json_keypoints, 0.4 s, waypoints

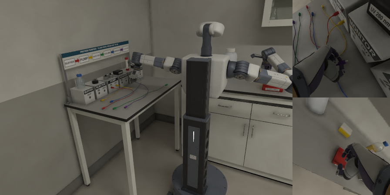R 521 -344 1063, 0 0 -100, 100 0 0, 13, tips 17 27 106, 17 67 108, 6 43 74, -10 40 66, -22 39 60. L 258 787 958, 30 24 -93, 95 1 31, 2, tips 17 -35 106, 19 -57 108, 6 -46 62, -10 -44 55, -22 -43 50. Base. Camera -1312 -365 1546, 78 50 -37, 52 -85 -6
{"right": {"points": [521.5, -344.0, 1183.1, 505.1, -344.0, 1063.1, 537.8, -344.0, 1063.1], "thumb": [16.9, 27.2, 106.3], "index": [17.3, 66.6, 107.5], "middle": [6.0, 43.2, 74.3], "ring": [-10.0, 40.2, 66.3], "little": [-21.6, 39.0, 59.9]}, "left": {"points": [222.1, 758.2, 1069.4, 268.1, 786.7, 961.7, 247.5, 786.4, 955.0], "thumb": [17.4, -34.6, 105.8], "index": [18.7, -56.7, 107.8], "middle": [6.4, -45.9, 61.7], "ring": [-9.9, -43.8, 54.7], "little": [-22.2, -42.5, 49.6]}, "base": [0.0, 0.0, 0.000]}

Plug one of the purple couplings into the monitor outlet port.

{"right": {"points": [521.6, -343.8, 1183.1, 505.2, -343.8, 1063.1, 537.9, -343.8, 1063.1], "thumb": [17.0, 27.0, 106.3], "index": [16.8, 66.6, 107.5], "middle": [6.0, 43.3, 74.5], "ring": [-10.1, 40.2, 66.4], "little": [-21.3, 38.8, 60.3]}, "left": {"points": [223.7, 800.3, 1068.5, 267.1, 831.9, 960.7, 248.1, 830.9, 954.6], "thumb": [19.3, -47.5, 98.6], "index": [21.5, -42.8, 98.7], "middle": [6.4, -45.9, 61.9], "ring": [-9.9, -43.0, 55.6], "little": [-22.1, -41.7, 50.5]}}
